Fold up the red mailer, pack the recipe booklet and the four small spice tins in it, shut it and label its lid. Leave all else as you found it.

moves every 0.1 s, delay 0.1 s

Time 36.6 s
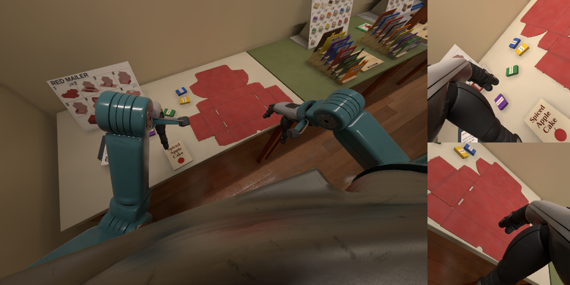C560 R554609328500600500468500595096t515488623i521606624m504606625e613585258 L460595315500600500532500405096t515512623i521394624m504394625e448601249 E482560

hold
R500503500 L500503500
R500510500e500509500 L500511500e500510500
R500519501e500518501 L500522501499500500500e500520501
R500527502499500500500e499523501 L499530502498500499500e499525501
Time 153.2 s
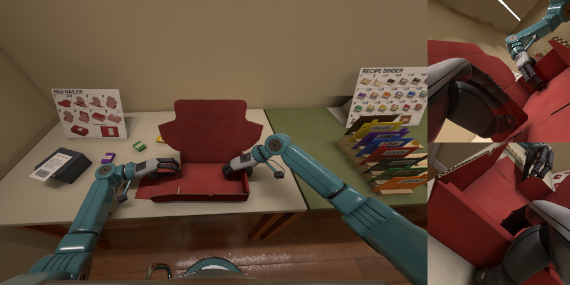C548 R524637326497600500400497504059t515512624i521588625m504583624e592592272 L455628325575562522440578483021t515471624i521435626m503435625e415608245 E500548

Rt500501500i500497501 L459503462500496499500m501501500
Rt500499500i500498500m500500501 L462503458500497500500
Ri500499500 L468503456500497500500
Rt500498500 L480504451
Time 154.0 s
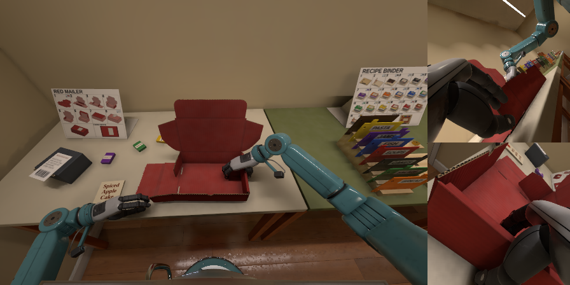C548 R524636326497600500400497505062t515509624i521588625m504583624e592592272 L444630292574562528442579479020t515471624i521435626m504436625e412606212 E500548

Rt500503500m500500501 L515500525499503500500
Rt500504500i500497500 L507499533500505500500
Rt500503500 L506499535500507500500
Rt500501500i500498500 L510498535500509500500m499500500
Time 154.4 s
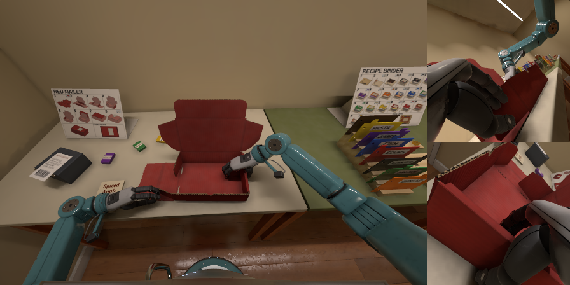C548 R524636326497600500400497505059t515511624i521588625m504583624e592592272 L448630304576561522441579483020t515471624i521435626m505436625e411608226 E500548

Rt500499500 L517498532500511500500
Ri500499500 L523498527500512500500
Rt500499501m500501501 L529498521500514501500
L533498514500514502500
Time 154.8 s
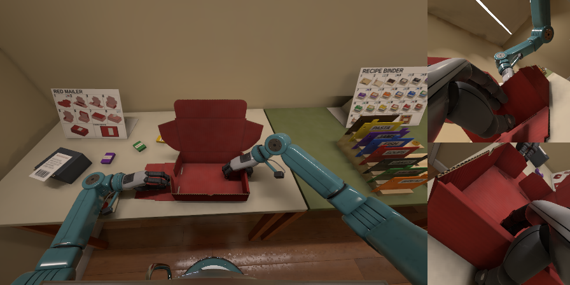C548 R524636326498600500400498505061t515509624i521588625m504583624e592592272 L458629315579561508439579494020t515471624i521436626m504436625e414607245 E500548

Rt500499500i500500501 L534499508500514503500
Rt500504500i500497501m500499501 L534500501500513504500
Rt500506500i500496501 L532500493500512504500i500499499
Ri500496500 L531500486500511504500
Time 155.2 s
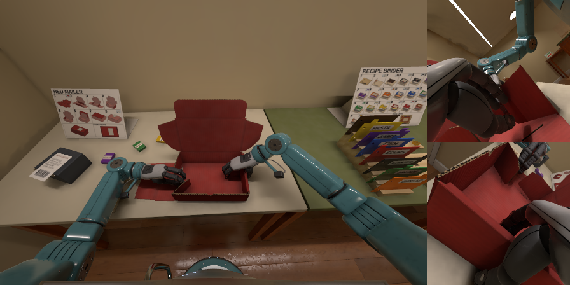C548 R524636326497600500400497504060t515511625i521588626m504583625e592592272 L472628314576565493435576506019t515471624i521437625m504436625e419606254 E500548

L523500487500508503500
L511501493500504501500
Li501498501
hold
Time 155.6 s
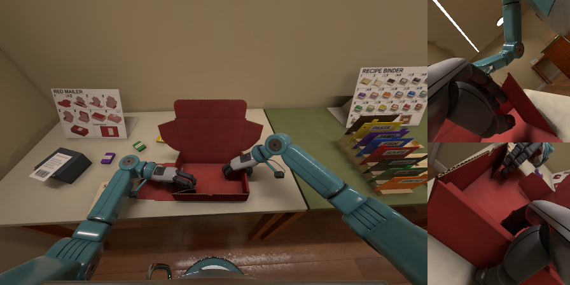C548 R524636326497600500400497505058t515512625i521587625m504583625e592592272 L478628311573567488434574512020t515471624i521436625m504436625e421607254 E500548

Rt500501499i500497500
Rt500500499i500498500
Rt500499500m500500501
Rt500498500i500499500
Li500501500
Rt500499500i500500501 L490500506499497499500t500506500i500494500m500493500
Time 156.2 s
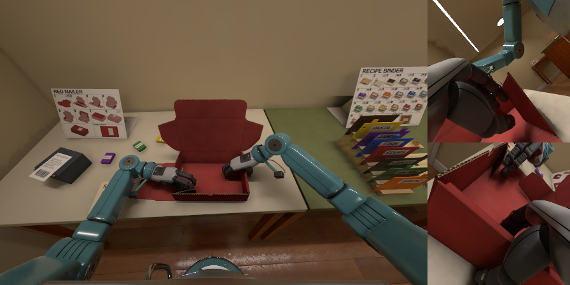C548 R524636326497600500400497505060t515510624i521587625m504583625e592592272 L477628311573567488434574511020t515471624i522435625m504436625e421607254 E500548

Rt500499500 L472499517499490497500t500512500i500486500m500488500
L457498521500485496500t500512500i499484499m501489500
Rt500501500 L450498517500482497500i499491499
Rt500505500i500497500m500499500 L448498512500482499500t500503500i500499500
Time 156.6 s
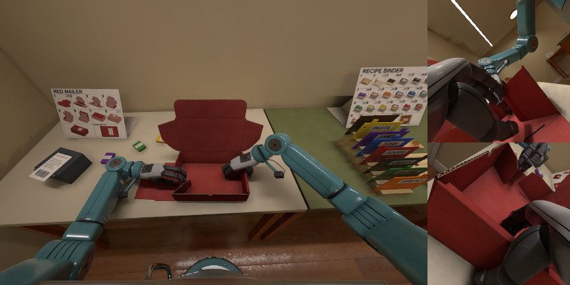C548 R524636326497600500400497505061t515509624i521587626m504583625e592592272 L462627318577564502436577499045t515482624i521420625m504424625e415606252 E500548

Rt500506500 L448497511500485500500i500503500m500499500
Rt500506500i500495500m500497500 L448496512500487500500
L448495512500488500500i500502500
Rt500502500i500496500m500498500 L448496512500488501500
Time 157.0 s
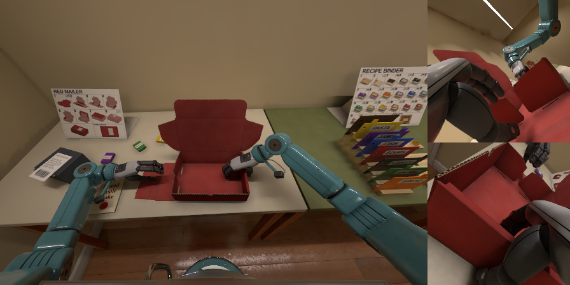C548 R524636326497600500400497505058t515512624i521587626m504583625e592592272 L440626323575563517438577486045t515483624i521423625m504423625e407603249 E500548

Rt500501500i500497500 L448496513500488501500
Rt500500501m500499500 L459497510500491501500
Ri500498500 L480499505
hold
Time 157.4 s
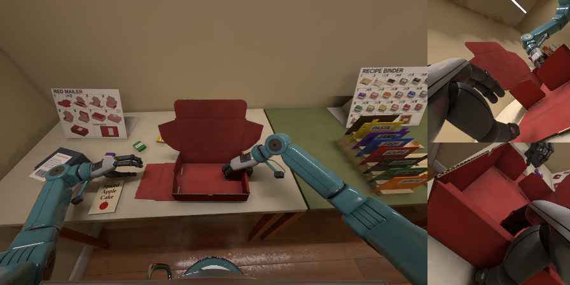C548 R524636326497600500400497505059t515511625i521587625m504583625e592592272 L423624327572564526440577478045t515483624i521424625m504423625e401599250 E500548

Rt500501500
hold
Ri500497500 L500502500
L500511501500500498500
L501520501501500497500
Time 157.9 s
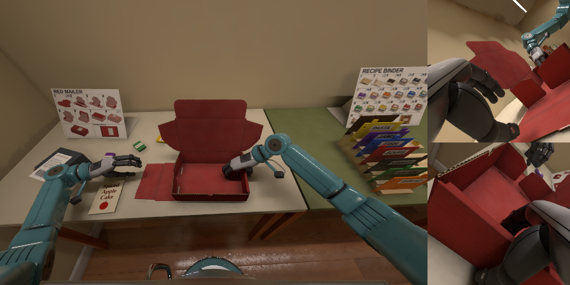C548 R524636326497600500400497505060t515511625i521587625m504583624e592592272 L423626327573563526440577478045t515483624i521424625m504423625e402599251 E500548

L503521501501499497500
Ri500498500 L504517501
L505510501
Rt500500499 L507505500
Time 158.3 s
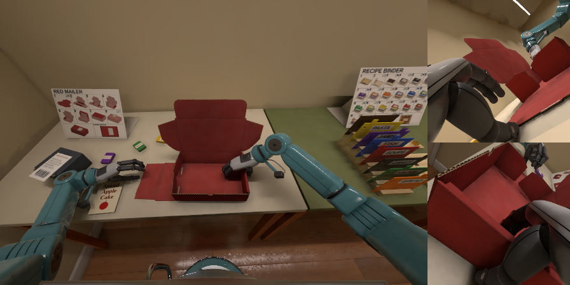C548 R524636326497600500400497505060t515511625i521587625m504583624e592592272 L425632327574561528443579479042t515480624i521424625m504423625e404599254 E500548

L509503500
L510503500t500505501
Rt500500501 Lt500506501
Rt500500501 Lt501506501
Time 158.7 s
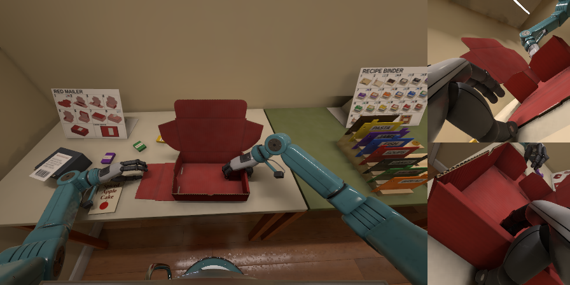C548 R524636326498600500400498505060t515510624i521587625m504582624e592592272 L427632327574561528442579479042t514481624i521424625m504423625e405601252 E500548

hold
Rm500499501 Lt502506501
Rt500503500i500497501
Rt500505500i500496501m500498501 L505504501t502507501
Rt500506500
Rt500504500 L505502500500501498500t502507501
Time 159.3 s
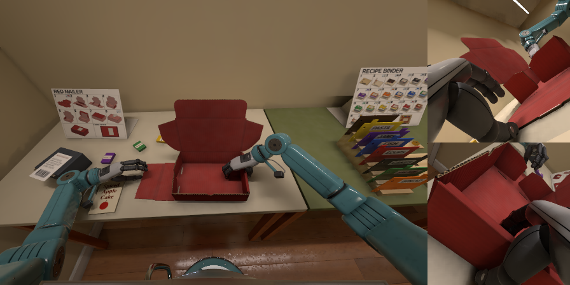C548 R524636326497600500400497505058t515511624i521587626m504583625e592592272 L427632327573562528442579479044t514482624i521424625m504423625e405601252 E500548

Rt500501500i500497500 L504500500500501497500
Rm500499500 L503498500500500497500t503506501
Ri500498500 L503496500500500496500
Rt501500500 L501493500501500494500
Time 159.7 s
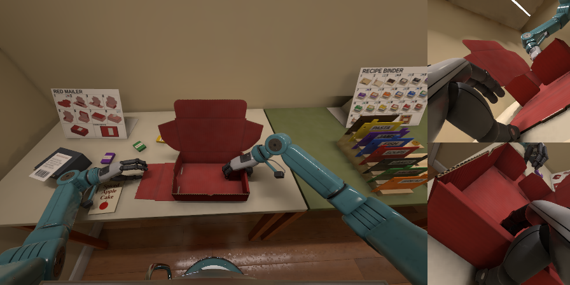C548 R524636326497600500400497505059t515511624i521587625m504583625e592592272 L428630327576559528445581480050t513488625i521424625m504423625e405601252 E500548

L500490499503500491500t504500500
L499485499504500489500t504497500
L500481499504500488500t505495499e501500501
Rt499500500 L504478499503500490500t505493499
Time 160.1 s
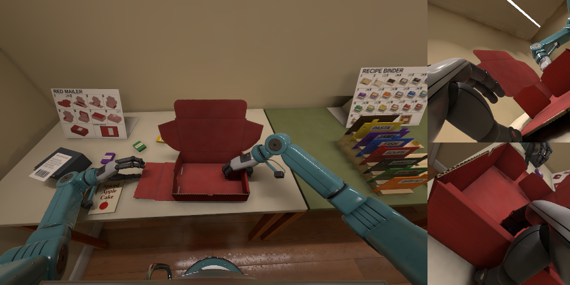C548 R524636326497600500400497504059t516511624i521587625m504583625e592592272 L427623327583547531456588484052t515490625i521424625m504423625e406601253 E500548

L510475499502501493500t504492499
L515473500t504493500
Ri500499500 L518474500500502497500
L520477500500503497500t503495500
